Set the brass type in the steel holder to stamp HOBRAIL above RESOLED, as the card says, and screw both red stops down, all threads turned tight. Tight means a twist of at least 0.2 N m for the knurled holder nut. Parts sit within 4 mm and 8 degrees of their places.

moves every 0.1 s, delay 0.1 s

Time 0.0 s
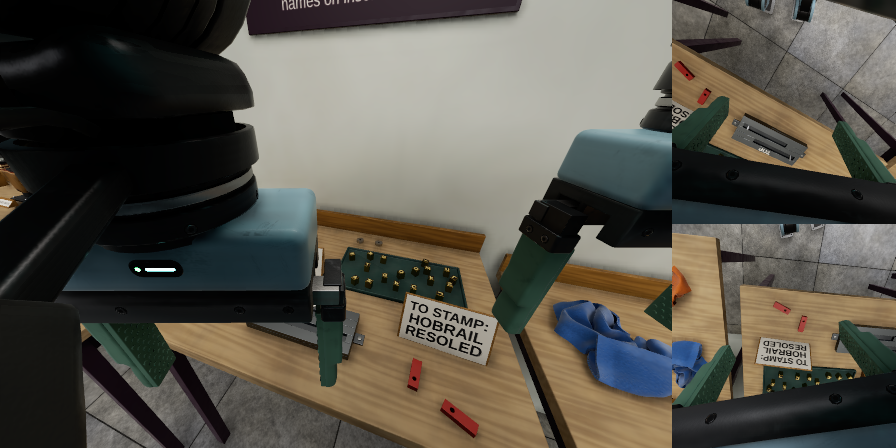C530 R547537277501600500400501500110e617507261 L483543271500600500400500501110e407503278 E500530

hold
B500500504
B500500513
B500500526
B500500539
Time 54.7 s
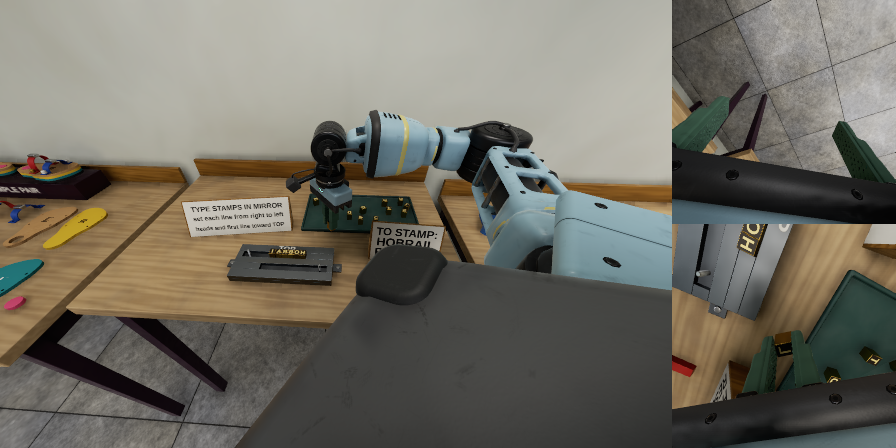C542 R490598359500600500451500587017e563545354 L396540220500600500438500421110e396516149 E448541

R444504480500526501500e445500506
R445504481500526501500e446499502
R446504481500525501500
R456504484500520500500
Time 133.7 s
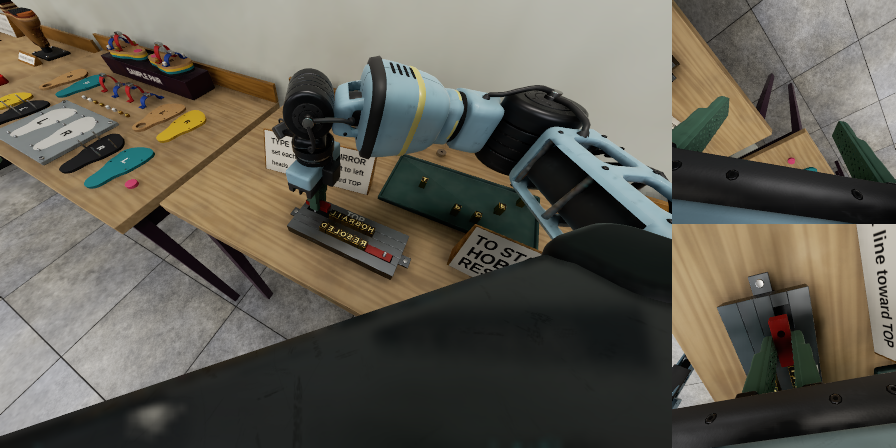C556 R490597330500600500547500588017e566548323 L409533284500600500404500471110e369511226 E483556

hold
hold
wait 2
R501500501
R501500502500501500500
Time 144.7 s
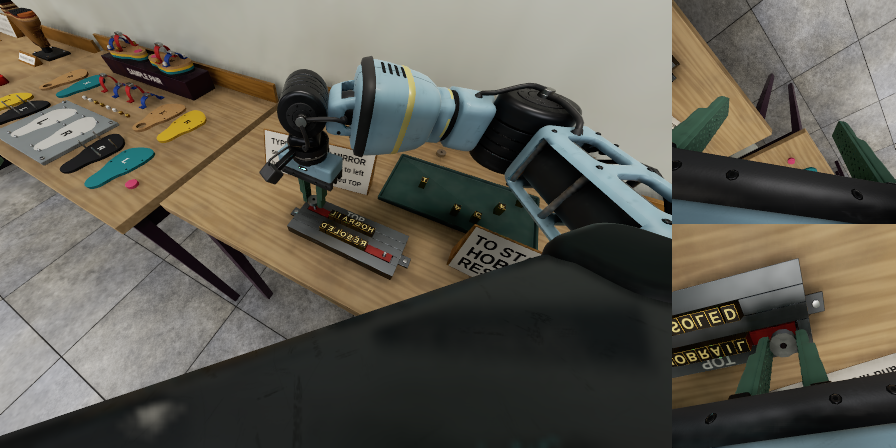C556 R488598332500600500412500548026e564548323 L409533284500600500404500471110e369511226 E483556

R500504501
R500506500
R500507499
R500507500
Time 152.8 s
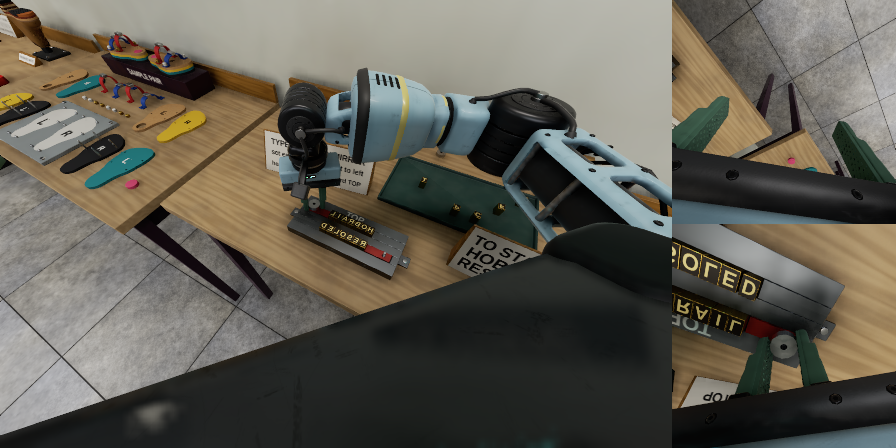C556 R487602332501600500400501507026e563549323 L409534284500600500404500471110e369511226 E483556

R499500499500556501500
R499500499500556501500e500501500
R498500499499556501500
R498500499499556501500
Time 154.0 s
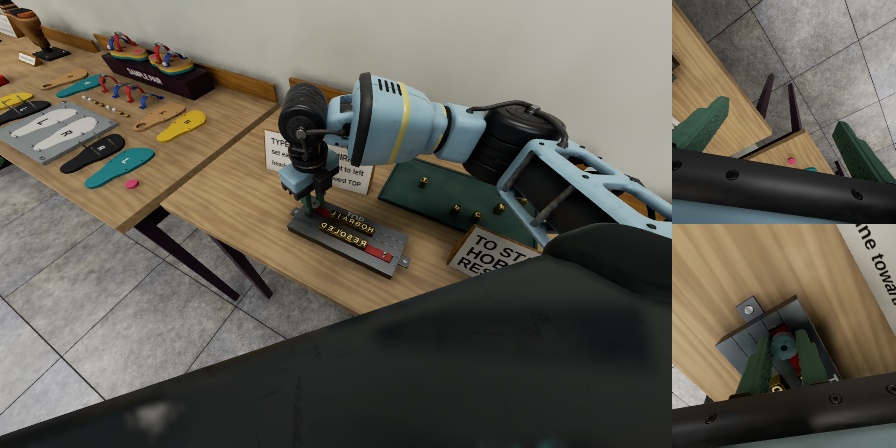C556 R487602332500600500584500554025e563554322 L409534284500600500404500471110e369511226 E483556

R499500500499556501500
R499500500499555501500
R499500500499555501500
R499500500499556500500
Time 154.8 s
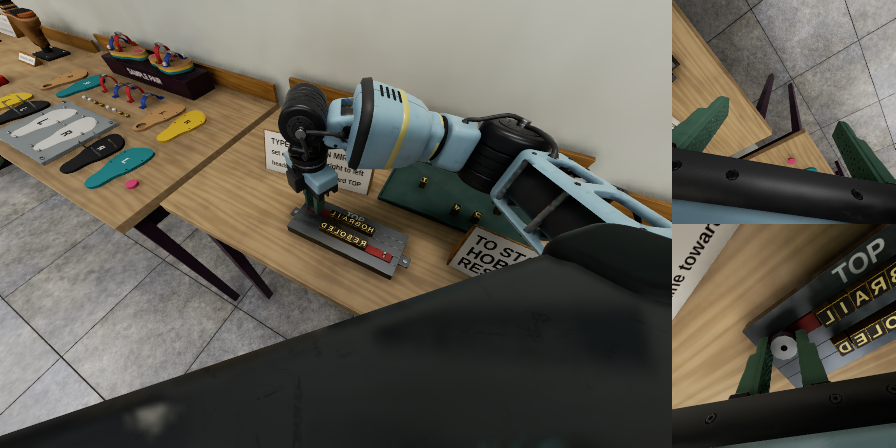C556 R488602332500600500545500411025e563558321 L409533284500600500404500471110e369511226 E483556

R499500500500532500500
hold
hold
hold
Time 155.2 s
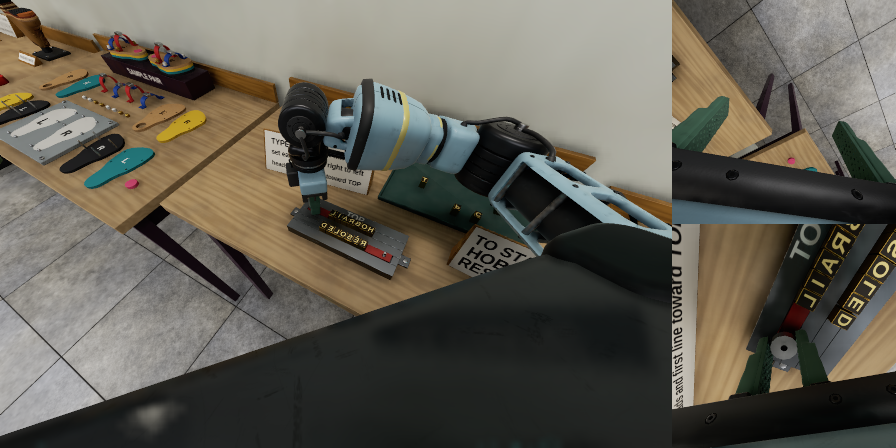C556 R488602332500600500519500402025e563559321 L409533284500600500404500471110e369511226 E483556

R498500500500500500510
hold
hold
hold
R501499500500488501500
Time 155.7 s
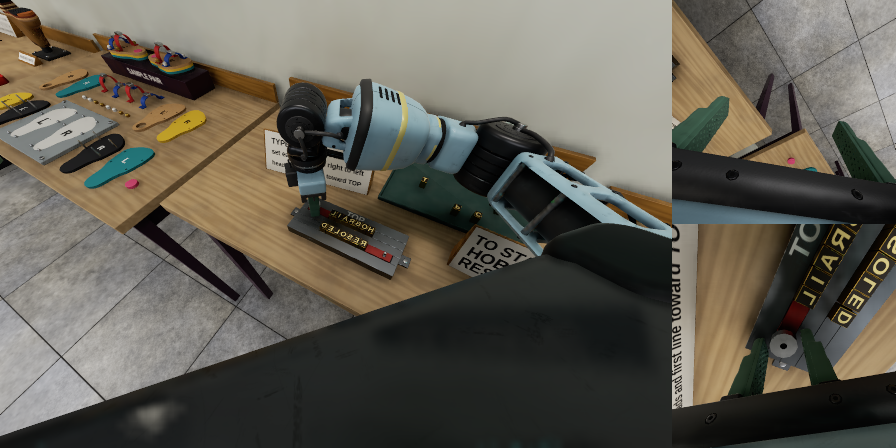C556 R487602332500600500518500402035e562559321 L409533284500600500404500471110e369511226 E483556

R501499500500468501500
R500500500501454500500
R500500500501449499500
R500500500500449499500
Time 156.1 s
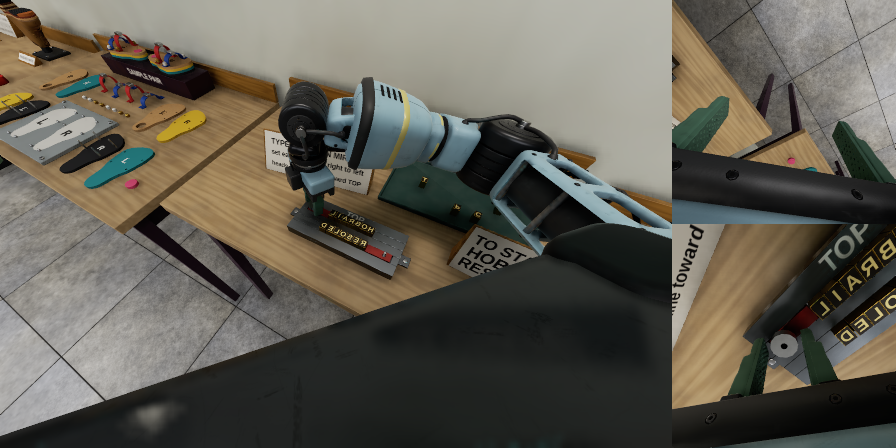C556 R487602332500600500564500423035e563557322 L409533284500600500404500471110e369511226 E483556

R500500500500448500500
R500500500501448501500
R500500500501448500500
R500500500500449500500
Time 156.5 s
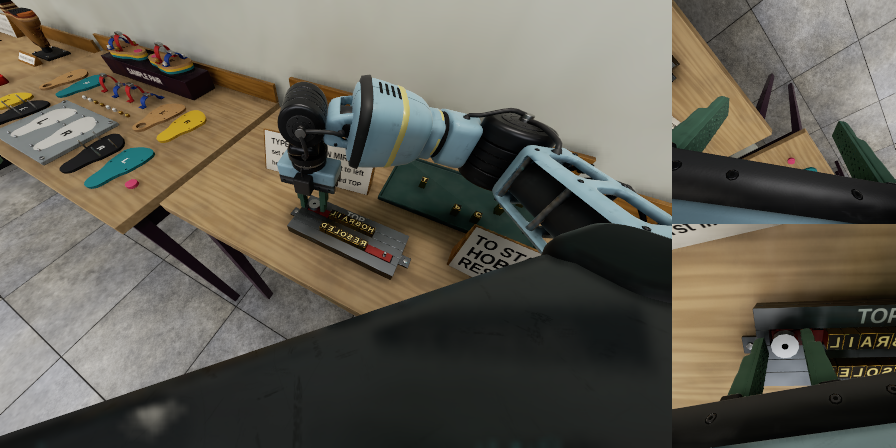C556 R487602332500600500600500491035e563555322 L409533284500600500404500471110e369511226 E483556

R500500500500449500500
R500500501501449500500
R500500500501448500500
R500500500501448500500
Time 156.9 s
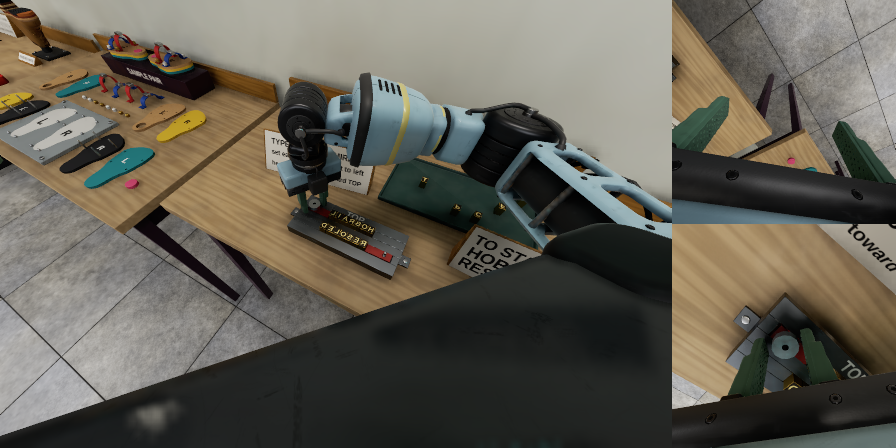C556 R487602332500600500578500562035e563553322 L409533284500600500404500471110e369511226 E483556

R500500500500448500500
R500500500500449500500
R500500500501449500500
R500500500501449500500
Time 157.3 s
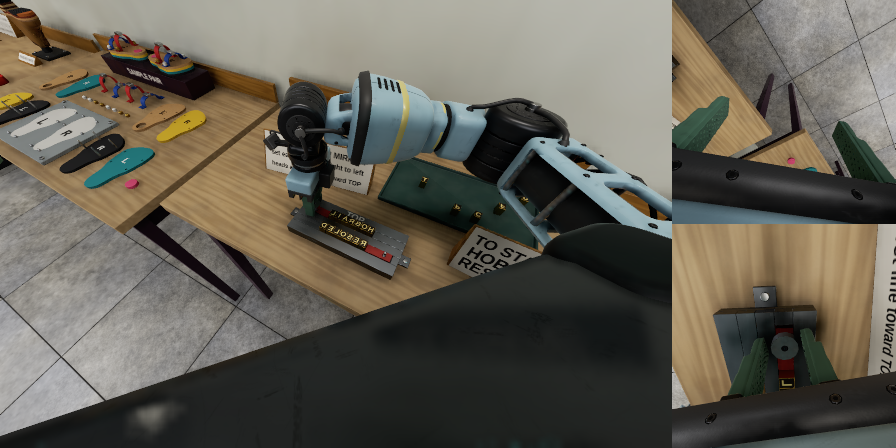C556 R487602332500600500511500599035e563552322 L409533284500600500404500471110e369511226 E483556

R500500500500449500500
R500500500500449500500
R500500500501448500500
R500500500501448500500
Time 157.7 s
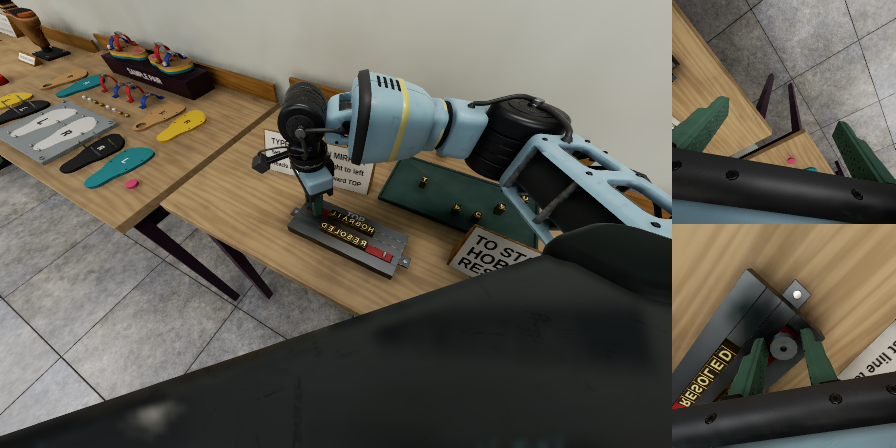C556 R487602332500600500439500579035e563550323 L409533284500600500404500471110e369511226 E483556

R500500500500449500500
R500500500500448500500
R500500500501448500500
R500500500501448500500
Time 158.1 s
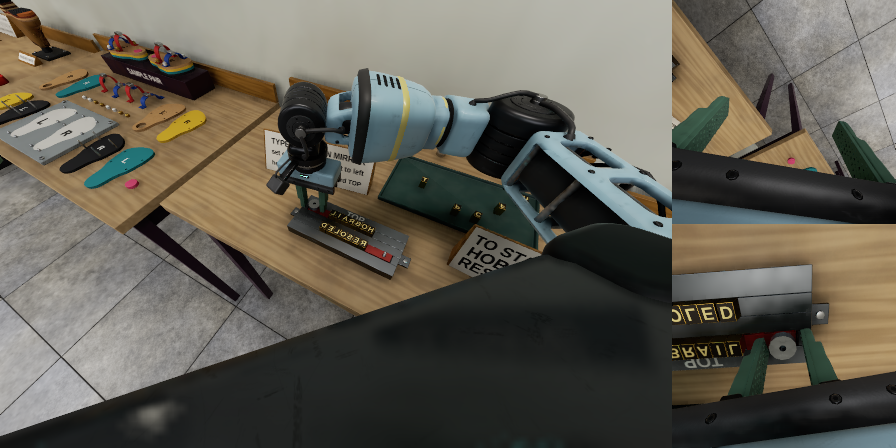C556 R487602332500600500401500513035e564549323 L409533284500600500404500471110e369511226 E483556

R500500500500449500500
R500500500500449500500e501495500
R500500500501449500500
R501500500501460500500
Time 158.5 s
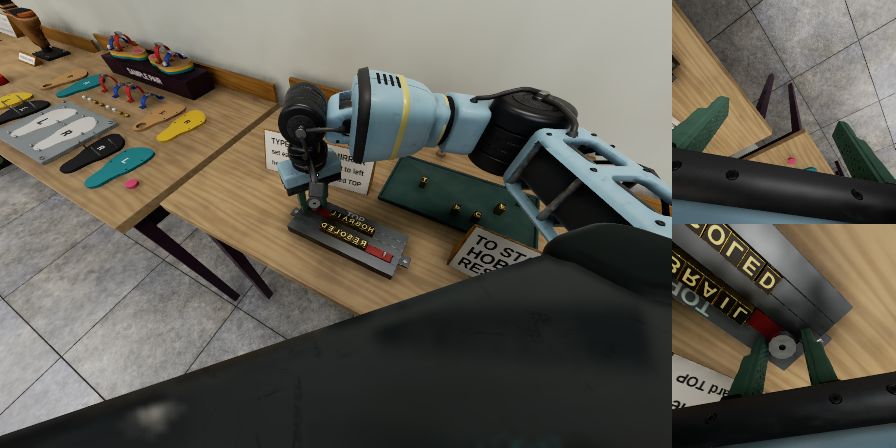C556 R487602332500600500420500440035e564548323 L409534284500600500404500471110e369511226 E483556

R501501500500481500500
R501500500500495500500
hold
R500500500
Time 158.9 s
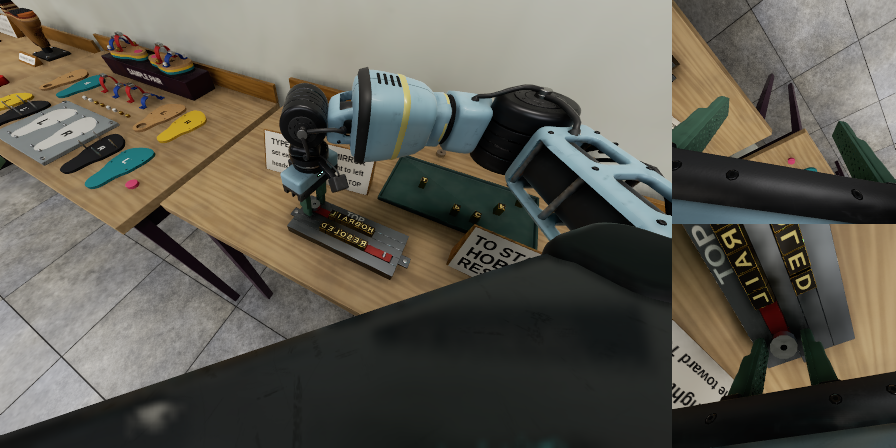C556 R488602332500600500439500421035e564548323 L409534284500600500404500471110e369511226 E483556

R500500500500500500465
hold
hold
hold
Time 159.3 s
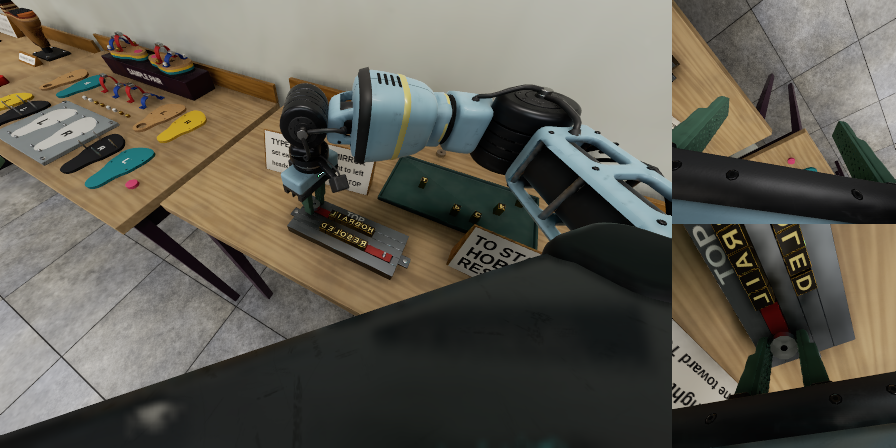C556 R488602332500600500439500421026e564548323 L409534284500600500404500471110e369511226 E483556

R500500500500504500500
R500500500500524500500
R500500500499544500500
R500500500499553500500
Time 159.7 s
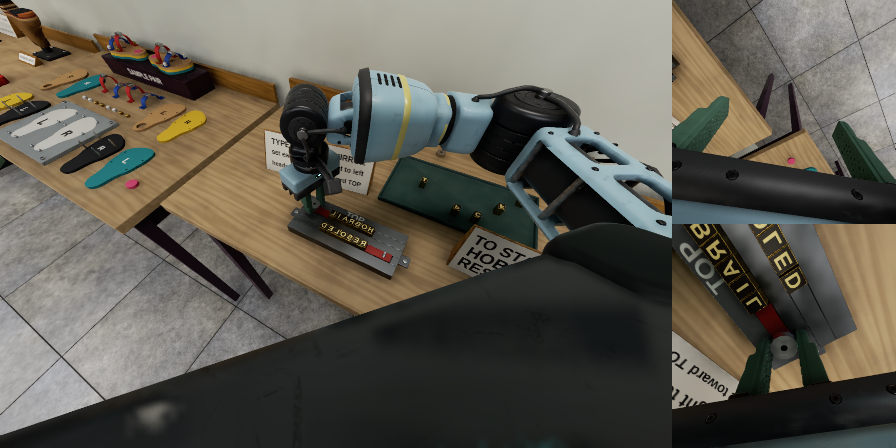C556 R488602332500600500416500446026e564548323 L409534284500600500404500471110e369511226 E483556

R500500500499555500500
R500500500499555500500
R500500500499556500500e500500500
R500500500500556500500
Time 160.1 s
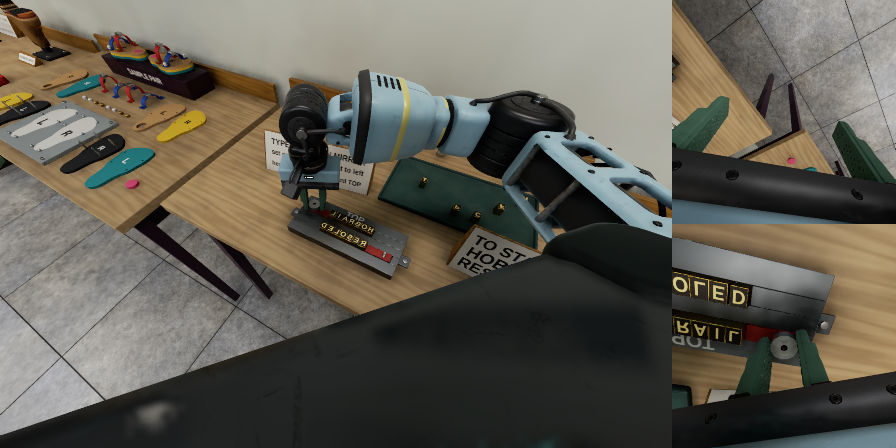C556 R488602332500600500403500525026e564549323 L409534284500600500404500471110e369511226 E483556

R500500500500556500500
R500500500499556500500
R500500500499555500500
R500500500499555500500
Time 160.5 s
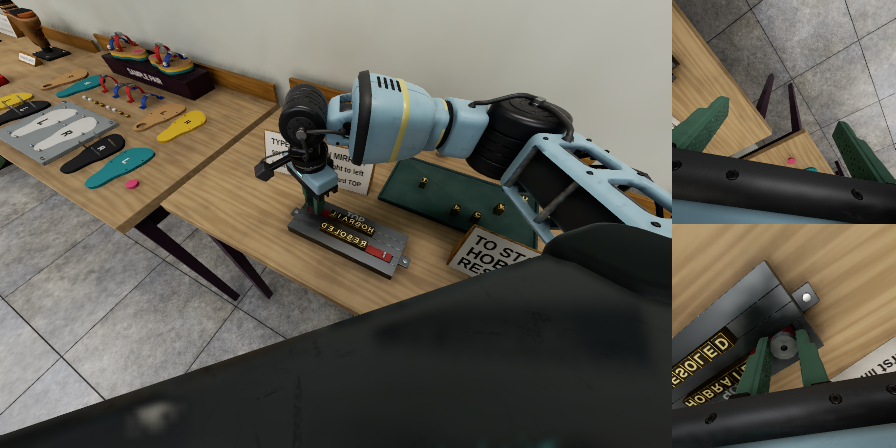C556 R487602332500600500454500589026e564551323 L409534284500600500404500471110e369511226 E483556

R500500500500555500500
R500500500500555500500
R500500500499556500500e501501500
R500500500499556500500
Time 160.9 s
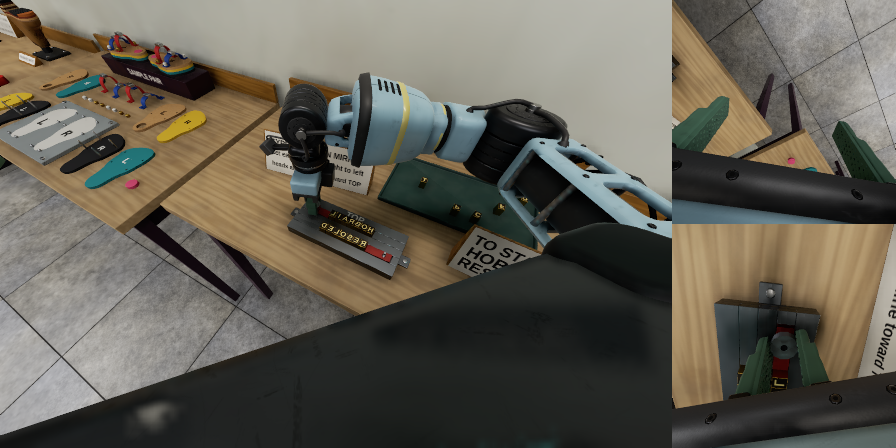C556 R487602332500600500535500594026e563552322 L409534284500600500404500471110e369511226 E483556

R500500500499555500500
R500500500499555500500
R500500500499555501500
R500500500500556501500
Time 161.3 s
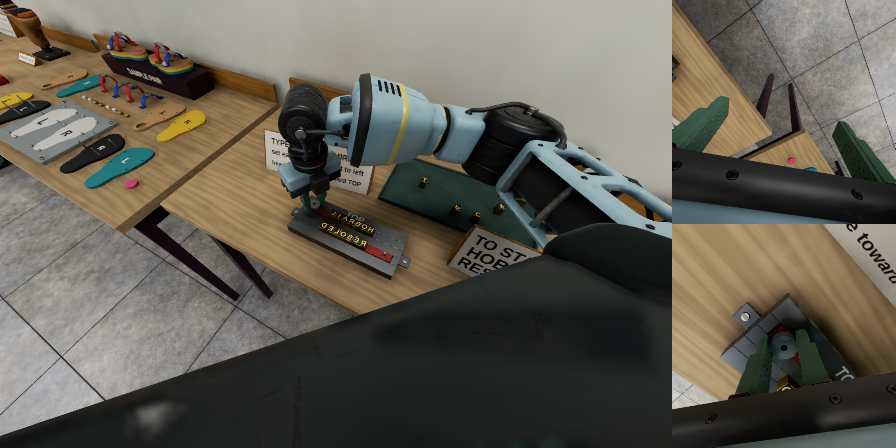C556 R487602332500600500593500537026e563554322 L409533284500600500404500471110e369511226 E483556

R500500500499556500500
R500500499499555500500
R500500499499555500500
R500500500499555500500
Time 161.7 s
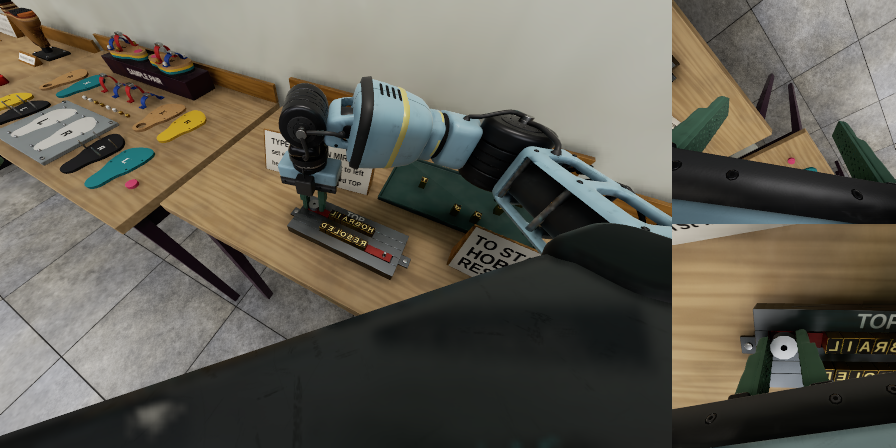C556 R488602332500600500590500456026e563557321 L409534284500600500404500471110e369511226 E483556

R500500500499555500500e500503499
R500500500500556500500
R500500500500552500500
R500499500499532500500
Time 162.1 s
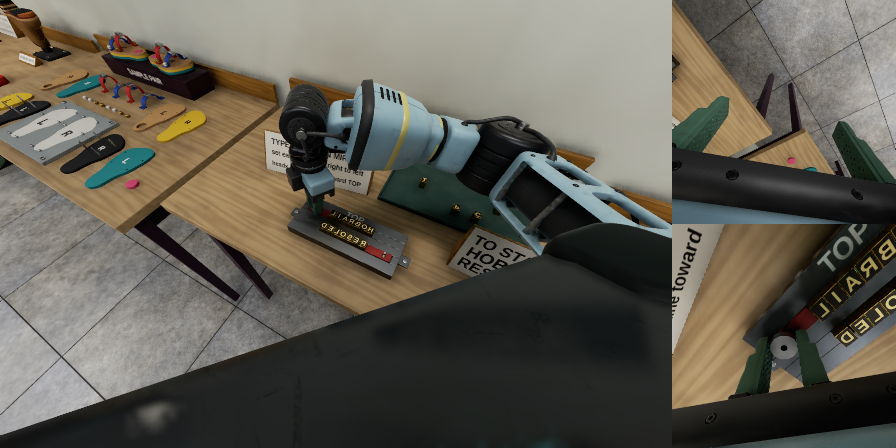C556 R488602332500600500529500404026e563559321 L409534284500600500404500471110e369511226 E483556

R500499500499511500500
R500499500500502500500
hold
R500500500500500500510
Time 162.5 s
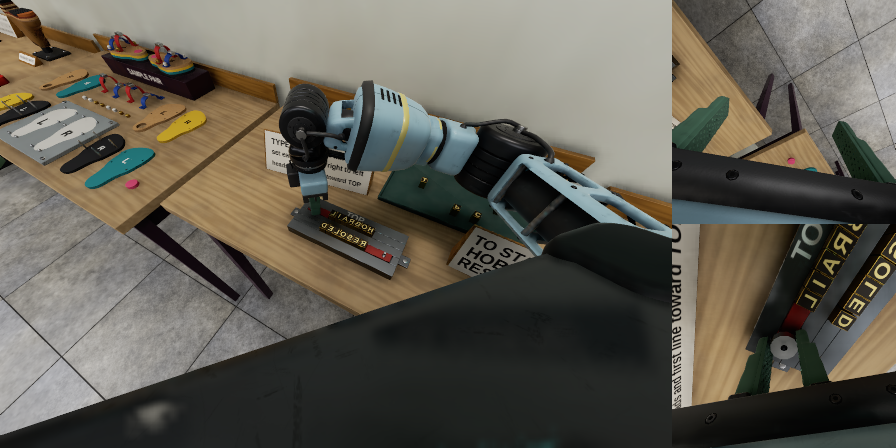C556 R488602332500600500520500402026e563560321 L409534284500600500404500471110e369511226 E483556

R500500500500500500509
hold
hold
R500500500500496500500
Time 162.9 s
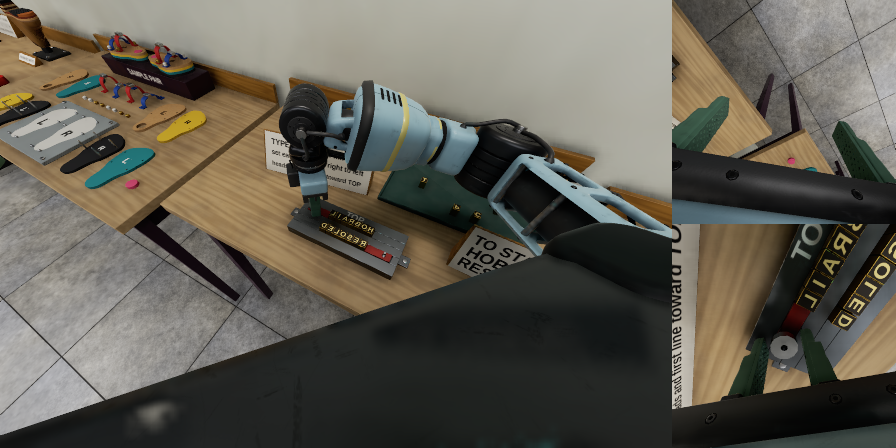C556 R488602332500600500520500402035e563560321 L409534284500600500404500471110e369511226 E483556

R500500500500476500500
R500500500501456500500
R500500500501447500500
R500499500501445500500
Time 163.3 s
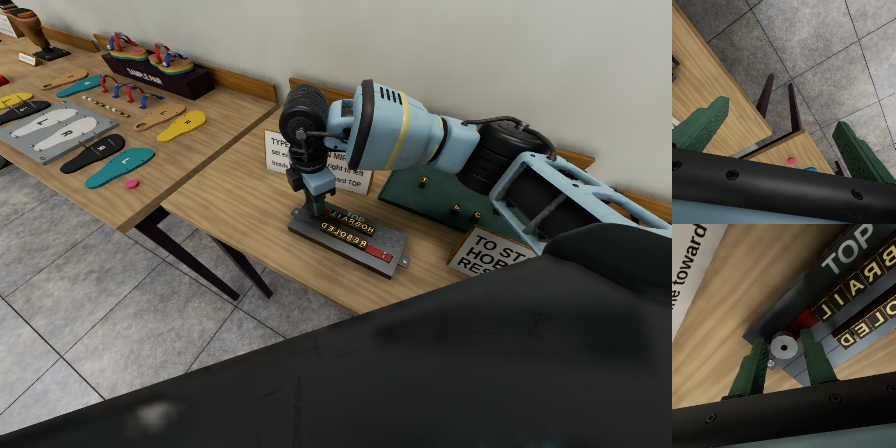C556 R487602332500600500568500427035e563558321 L409534284500600500404500471110e369511226 E483556

R500500500500445500500
R500500500500445500500
R500500500501445500500
R500500500501445500500
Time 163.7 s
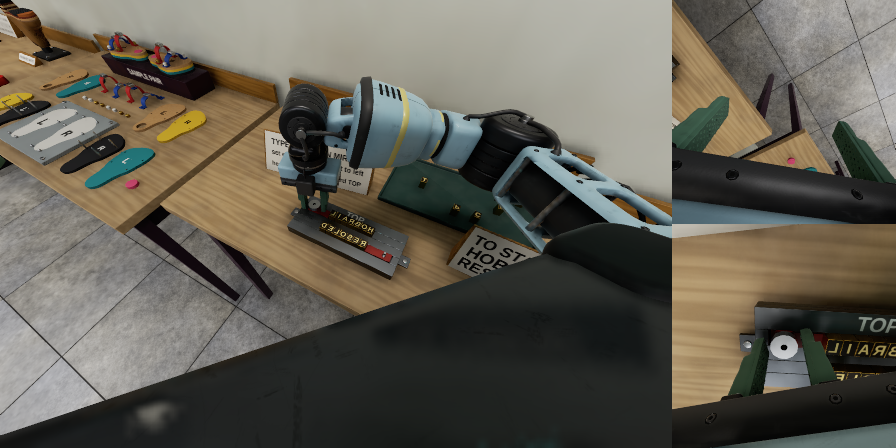C556 R487602332500600500600500501035e563555322 L409534284500600500404500471110e369511226 E483556

R500500500501445500500
R500500500500444500500
R500500500500444500500
R500500500501445500500
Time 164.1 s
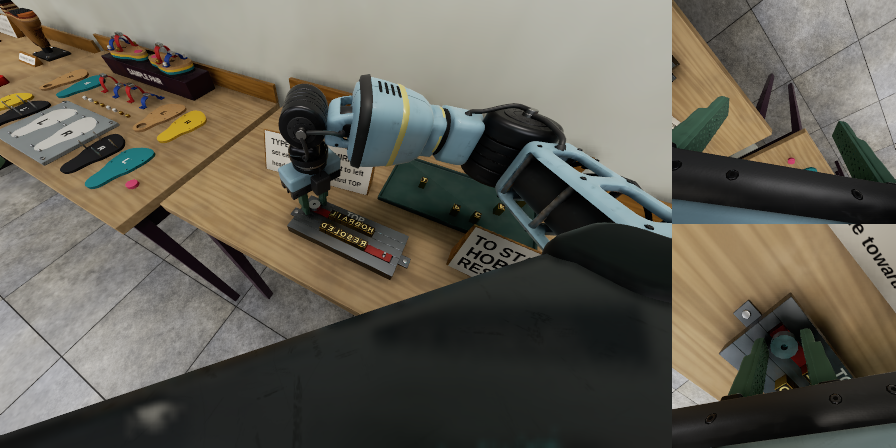C556 R487602332500600500566500575035e563554322 L409534284500600500404500471110e369511226 E483556

R500500500501445500500
R500500500500445500500
R500500500500444500500
R500500500501444500500
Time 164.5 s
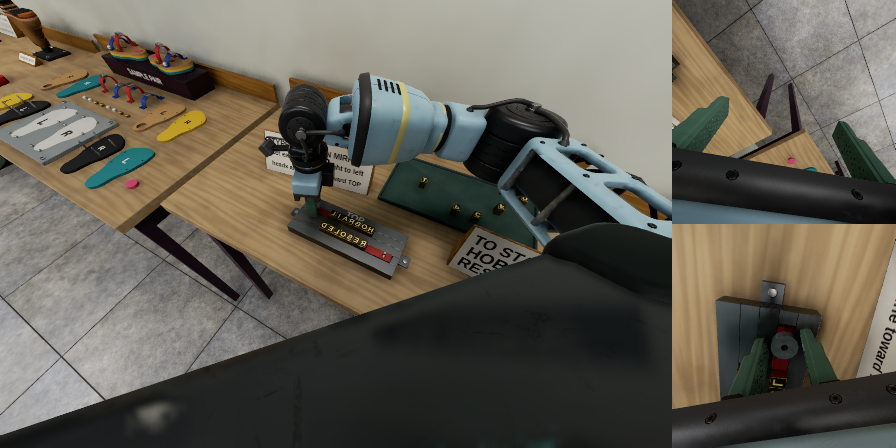C556 R487602332500600500489500599035e563552322 L409534284500600500404500471110e369511226 E483556

R500500500501445500500
R500500500500445500500
R500500500500444500500
R500500500501444500500
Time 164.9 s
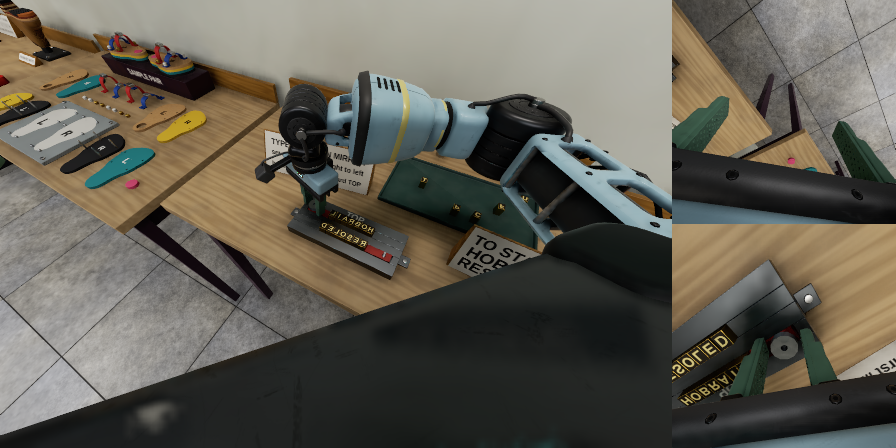C556 R487602332500600500419500558035e564550323 L409534284500600500404500471110e369511226 E483556

R500500500501445500500
R500500500500445500500
R500499500500445500500
R500499500501445500500
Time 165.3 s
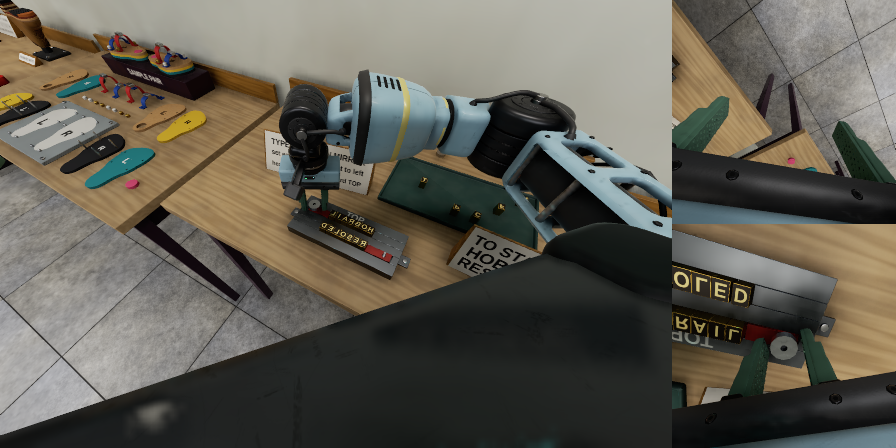C556 R487602332500600500402500479035e564549323 L409534284500600500404500471110e369511226 E483556

R500500500501445500500
R500501500500449500500
R500500500500469500500
R500500500500489500500
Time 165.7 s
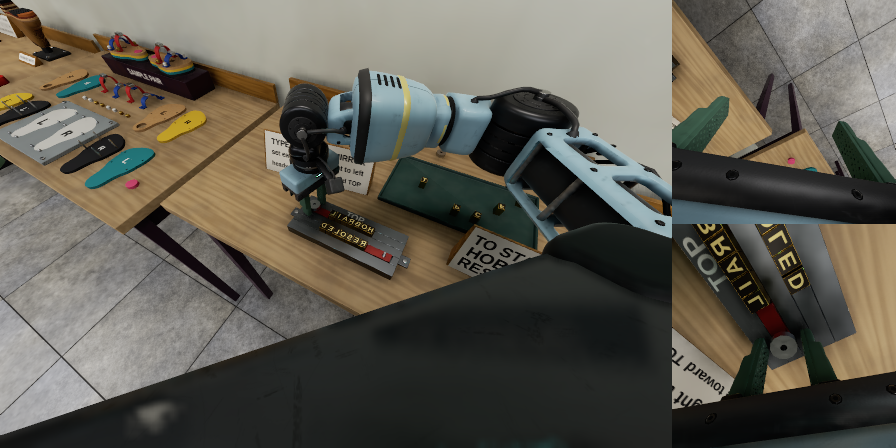C556 R487602332500600500437500422035e564548323 L409534284500600500404500471110e369511226 E483556

hold
R500500500500500500465
hold
hold
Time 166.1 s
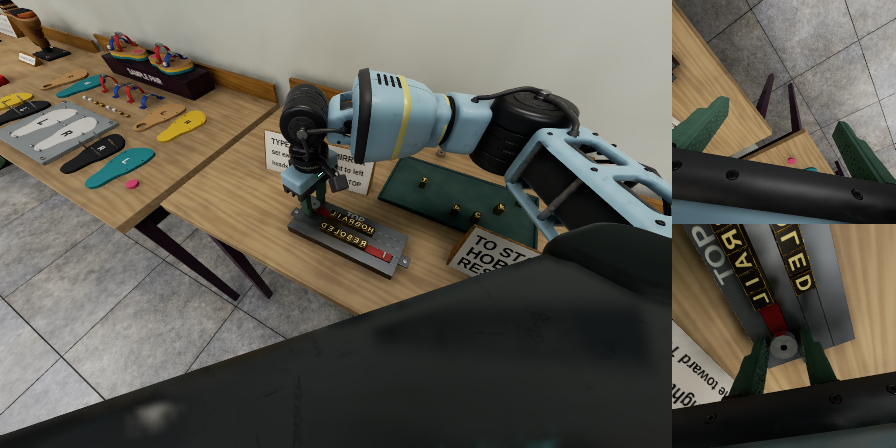C556 R488602332500600500439500421026e564548323 L409534284500600500404500471110e369511226 E483556

hold
R500500500500504500500
R500500500500523500500e499497501
R500500500500544500500
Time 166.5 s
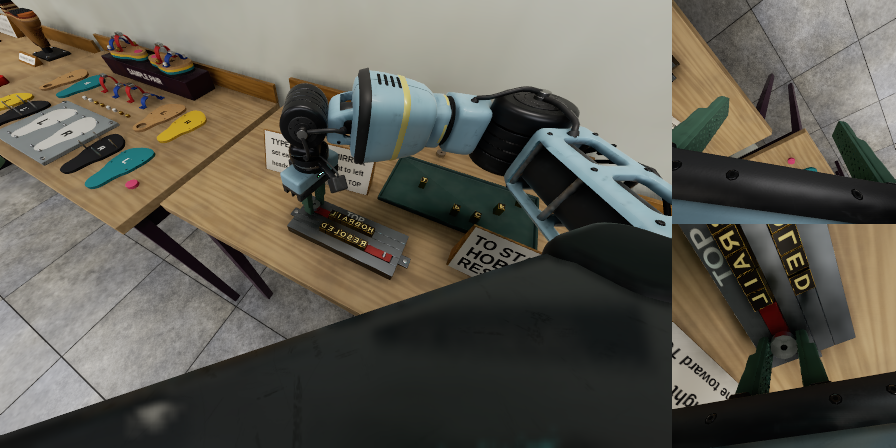C556 R488602332500600500428500431026e564548323 L409533284500600500404500471110e369511226 E483556

R500500500499554500500
R500500500499555500500
R500500500499555500500
R500500500499556500500
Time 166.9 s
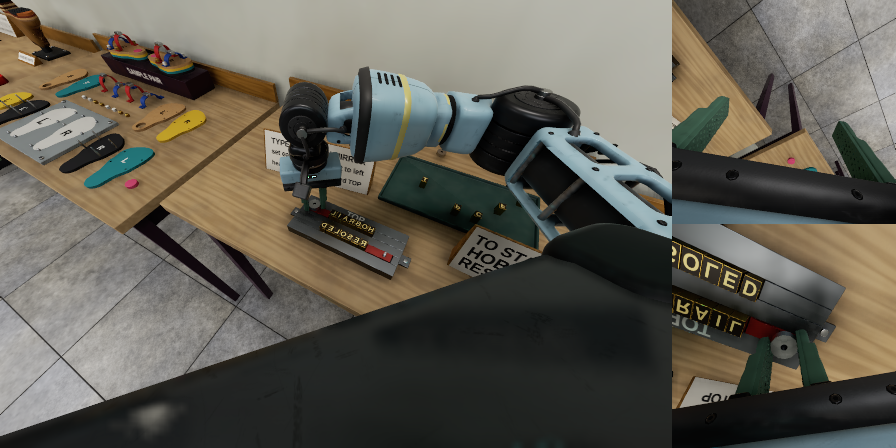C556 R488602332500600500400500505026e564549323 L409533284500600500404500471110e369511226 E483556

R500500500499556500500
R500500500500556500500
R500500500500555500500
R500500500499555500500e500500500
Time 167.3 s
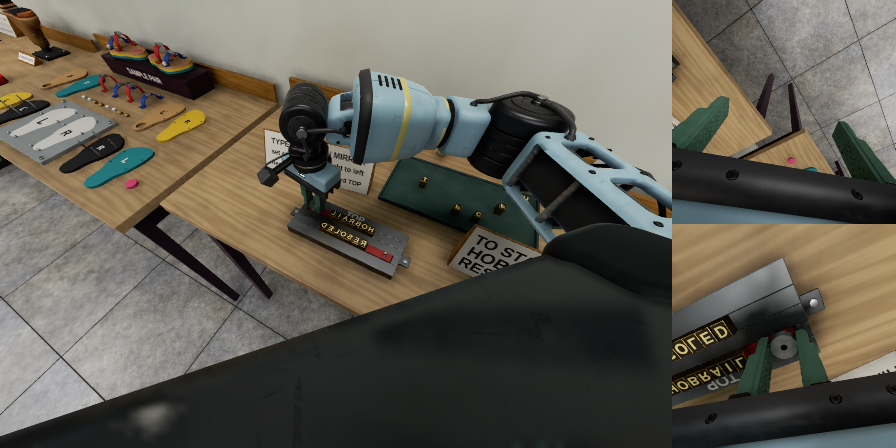C556 R488602332500600500437500578026e564550323 L409533284500600500404500471110e369511226 E483556

R500500500499555500500
R500500500499556500500
R500500500499555500500
R500500500499555500500
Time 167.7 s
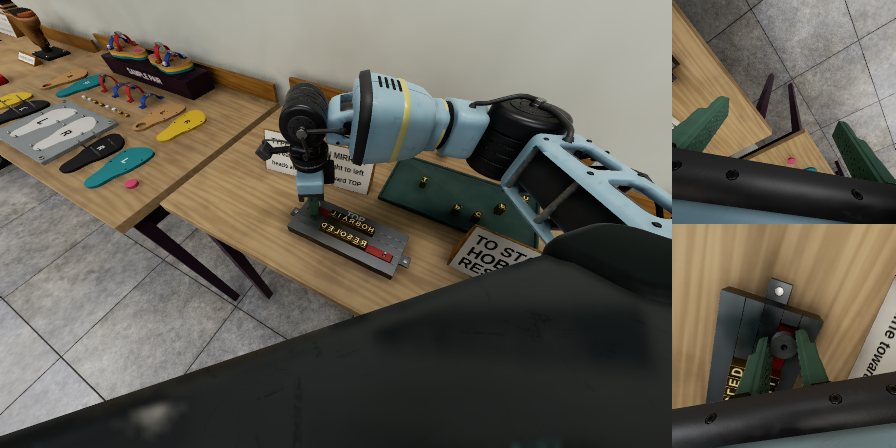C556 R488602332500600500515500599026e564551322 L409533284500600500404500471110e369511226 E483556

R500500500499555500500
R500500500499555500500
R500500500499555500500
R500500500500555500500
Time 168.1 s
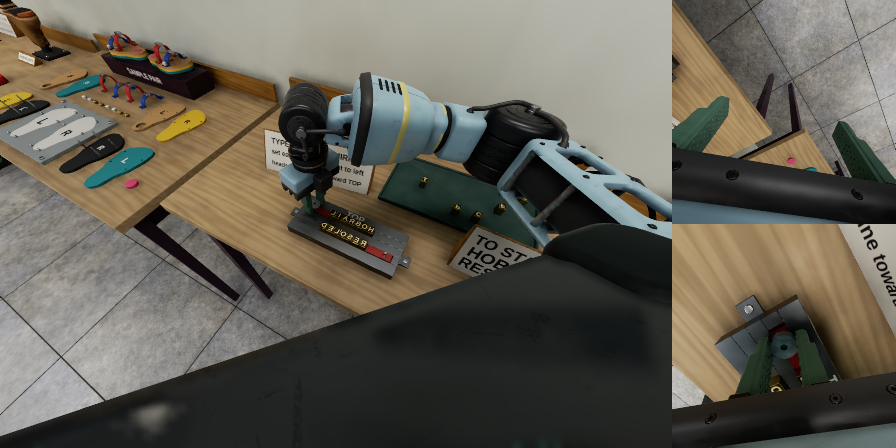C556 R488602332500600500583500556026e563553322 L409533284500600500404500471110e369511226 E483556

R500500500500556500500
R500500500499556500500
R500500500499555501500e500502499
R500500500500555500500
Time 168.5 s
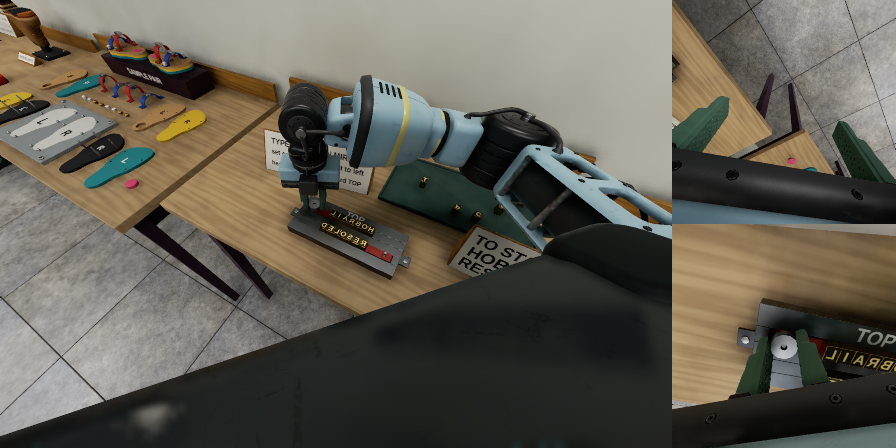C556 R488602332500600500597500476026e563556322 L409533284500600500404500471110e369511226 E483556

R500500500500556500500
R500499500499556500500
R500499500499555500500
R500499500499551500500
